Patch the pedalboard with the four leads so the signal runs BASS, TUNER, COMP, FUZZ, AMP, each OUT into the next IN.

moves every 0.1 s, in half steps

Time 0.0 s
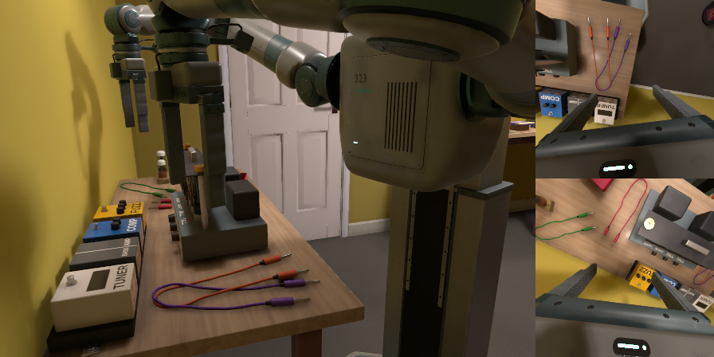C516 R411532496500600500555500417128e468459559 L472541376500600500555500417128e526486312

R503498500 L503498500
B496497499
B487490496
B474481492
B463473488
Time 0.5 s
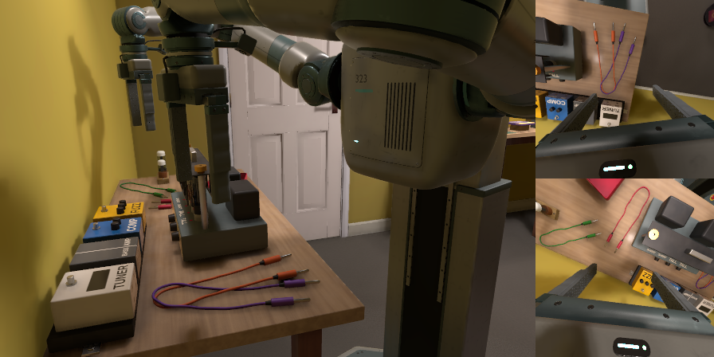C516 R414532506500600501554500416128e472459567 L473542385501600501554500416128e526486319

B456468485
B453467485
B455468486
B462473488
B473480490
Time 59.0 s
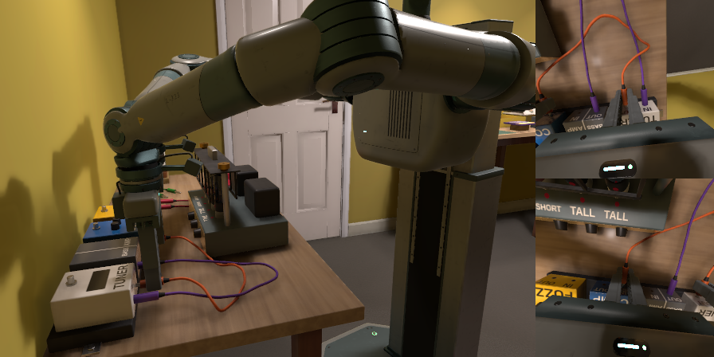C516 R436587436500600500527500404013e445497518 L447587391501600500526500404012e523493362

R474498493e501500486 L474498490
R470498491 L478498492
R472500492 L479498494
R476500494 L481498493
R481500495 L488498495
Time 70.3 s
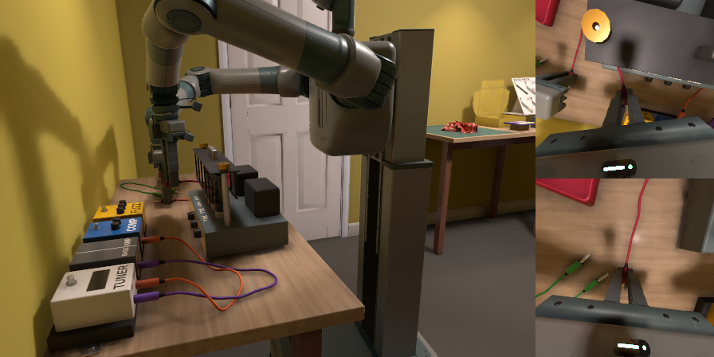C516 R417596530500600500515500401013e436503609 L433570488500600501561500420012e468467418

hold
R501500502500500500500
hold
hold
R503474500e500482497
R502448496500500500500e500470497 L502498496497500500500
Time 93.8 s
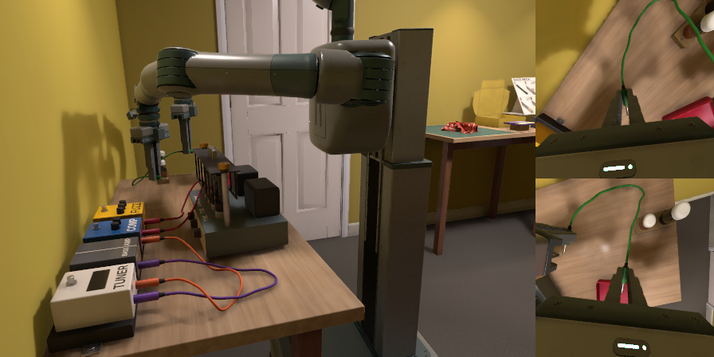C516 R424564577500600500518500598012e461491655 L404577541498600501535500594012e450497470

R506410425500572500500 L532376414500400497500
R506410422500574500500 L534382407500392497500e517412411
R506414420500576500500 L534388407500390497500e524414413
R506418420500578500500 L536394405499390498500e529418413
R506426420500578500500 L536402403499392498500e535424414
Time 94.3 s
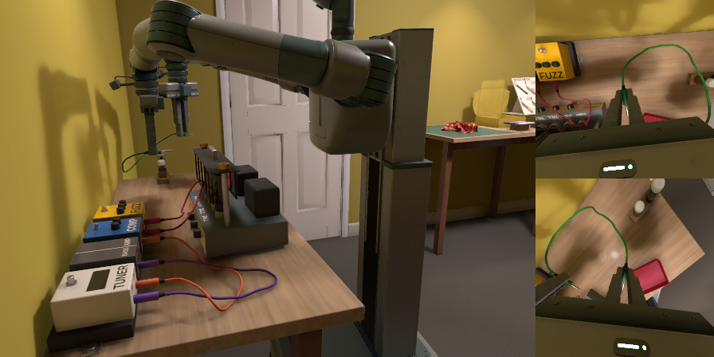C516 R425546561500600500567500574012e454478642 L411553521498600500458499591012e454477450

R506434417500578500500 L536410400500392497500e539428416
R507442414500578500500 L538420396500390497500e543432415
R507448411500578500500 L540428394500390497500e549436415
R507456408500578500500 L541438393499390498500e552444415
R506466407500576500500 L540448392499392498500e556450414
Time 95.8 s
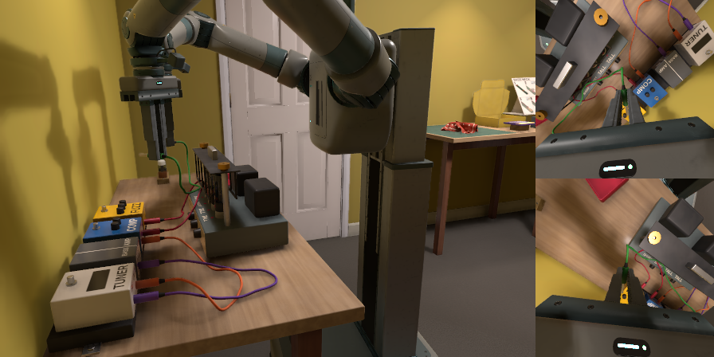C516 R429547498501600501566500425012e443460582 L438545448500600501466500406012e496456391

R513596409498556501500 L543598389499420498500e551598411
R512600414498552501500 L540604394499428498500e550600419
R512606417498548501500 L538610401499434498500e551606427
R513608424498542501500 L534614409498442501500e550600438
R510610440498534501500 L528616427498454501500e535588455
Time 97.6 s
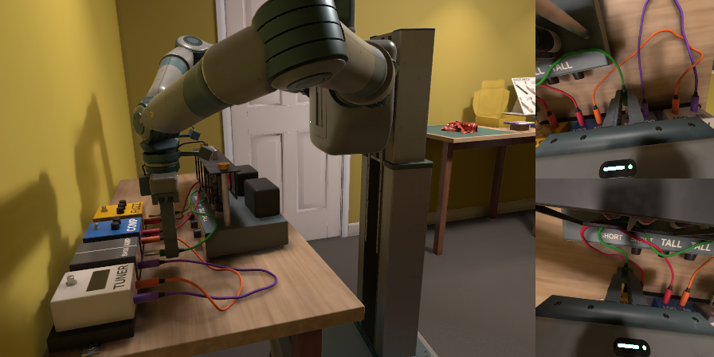C516 R432587476501600500527500404012e441483553 L448587420500600500527500404012e510491370

R502498506
L501498504
hold
hold
hold
R497496500498502501500 L498498501
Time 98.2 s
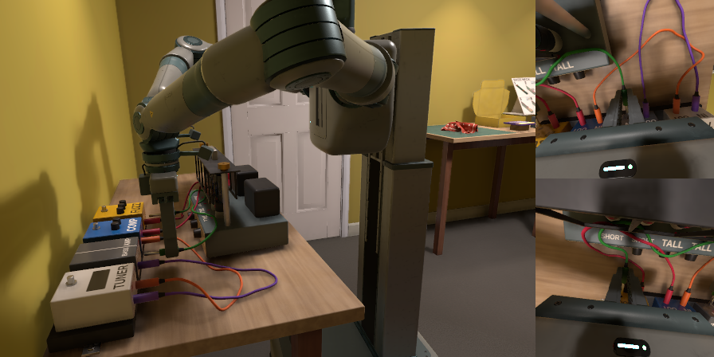C516 R432587476500600500527500404012e440483553 L448587421500600500527500404012e510491370

R494496499 L494498499
R490496498500502503500 L492498499
R489498499 L490498498
R489498499 L489498499500500503500
R489498499 L487498497
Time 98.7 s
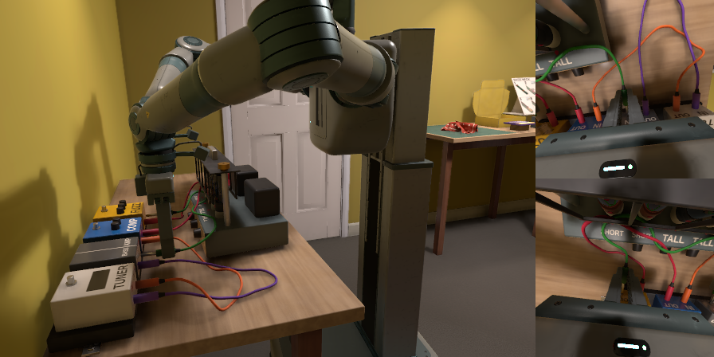C516 R430587475499600500526500403012e441483552 L446587420500600500527500404012e509491370

R489498499 L487496497
R489498499 L489496499
L490498500
R494498499
hold
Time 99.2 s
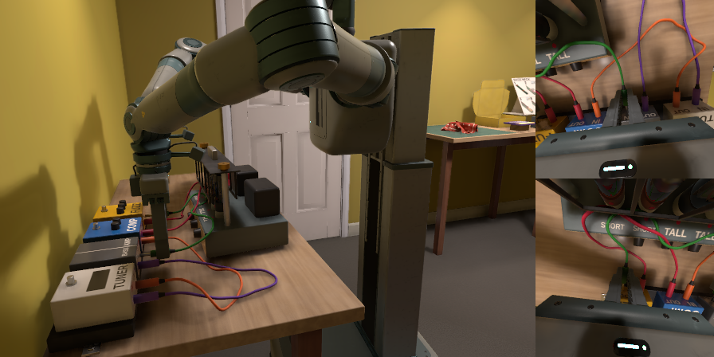C516 R428587475500600500526500403012e440484552 L443587419499600500527500404012e508491371

hold
R497498500 L492498499
R492496499 L482498497
R486496499 L475498495
R482498497 L472498495
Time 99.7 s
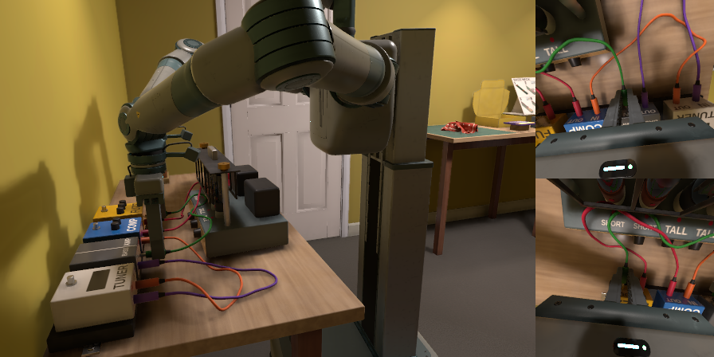C516 R427587475500600500526500403012e440485552 L441587419500600500527500404012e506491372

R478498495 L473498496
R478498495 L472498495
R475498495 L475498495
R471498493498500501500e503508487 L476498496
R474498493 L479498497
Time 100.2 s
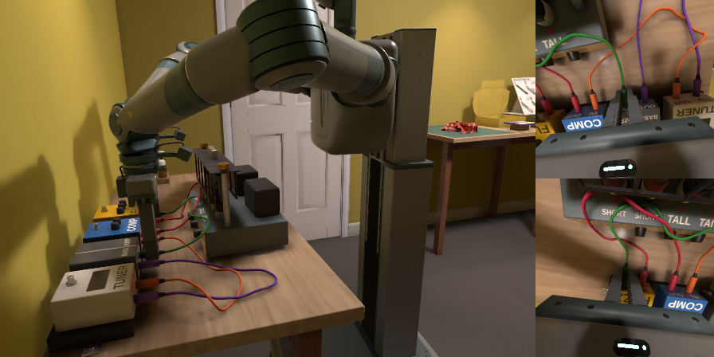C516 R423587474501600500526500403012e440487550 L439587418501600500527500404012e504491373

R478498495
R481498495 L487498497
L496498501
R489498499 L498498501
R496498501
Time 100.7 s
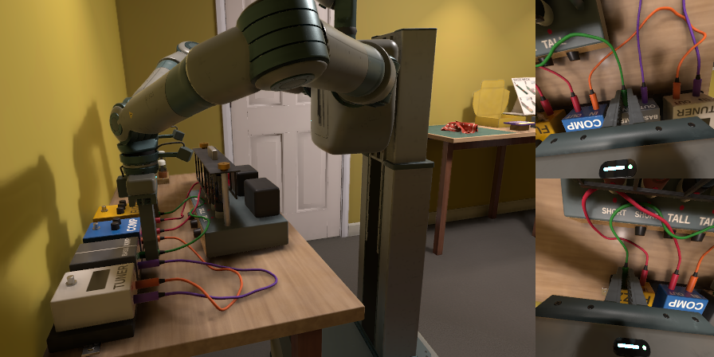C516 R423587474501600501526500403012e441487550 L439587418501600500527500404012e504491373

R498498501
hold
L496498501
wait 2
R501498502500500500500 L501498502500500500500
hold
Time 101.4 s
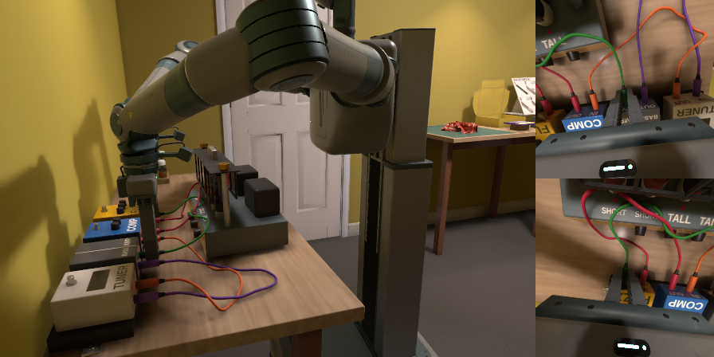C516 R423587473500600500526500403012e440486550 L439587418500600500527500404012e504491373

hold
hold
hold
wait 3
R503498503500500500517 L501498502500500500517
hold
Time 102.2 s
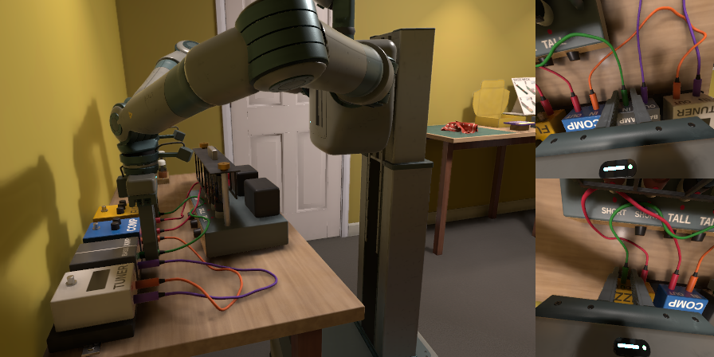C516 R423587474500600500526500403029e441486550 L439587418501600500527500404029e505491372

hold
hold
R501492502 L503492503
R500472500498500501500 L500472503498500501500
R500446500498500501519 L498446501500500503519
R505414503 L505414503
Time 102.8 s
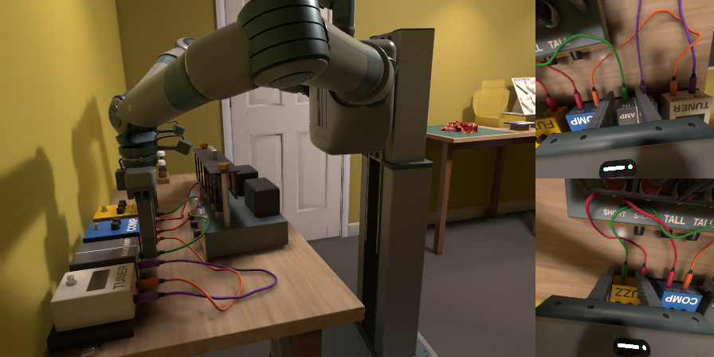C516 R423581473500600500526500403048e441484551 L438582418500600500527500404048e505490372

R515392506500500500509e511436514 L515392506500500500509e522458495
R523380509e516426516 L525380508e525452495
R530384509500500500500e517428514 L529382510e526454497
R529402510 L528400508e523464496
R522426508 L524424506e519472497
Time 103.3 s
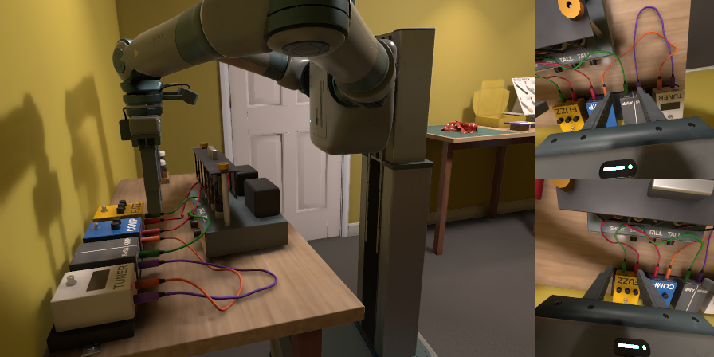C516 R427559475499600500526500403058e444469555 L443559419500600500527500404058e512481371

R515456506 L514454504
R508480504
R504492502
hold
hold
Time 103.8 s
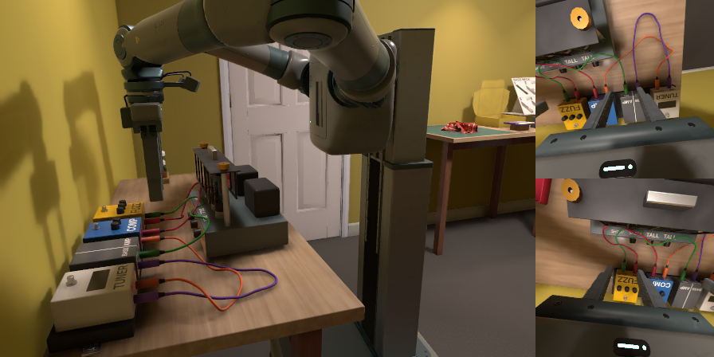C516 R428555475500600500526500403058e445466556 L444555419500600500527500404058e513479371

hold
hold
hold
hold
hold
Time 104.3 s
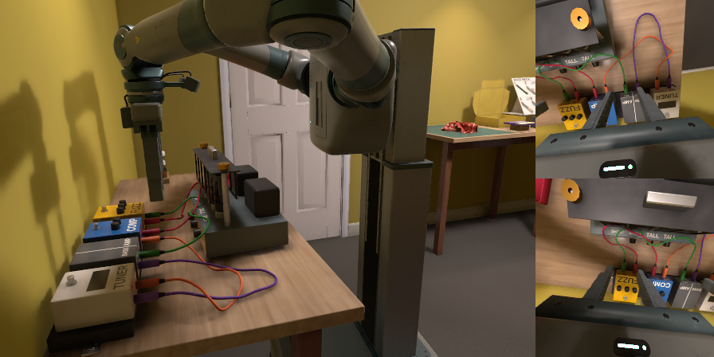C516 R428555475500600500526500403058e445466556 L444555419500600500527500404058e513479371

hold
hold
hold
hold
hold
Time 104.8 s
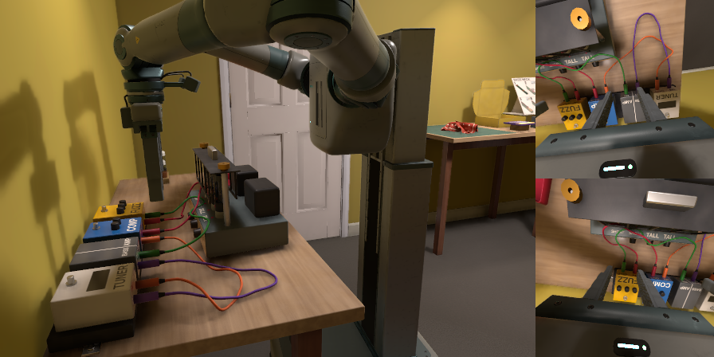C516 R428555475500600500526500403058e445466556 L444555419500600500527500404058e513479371

done
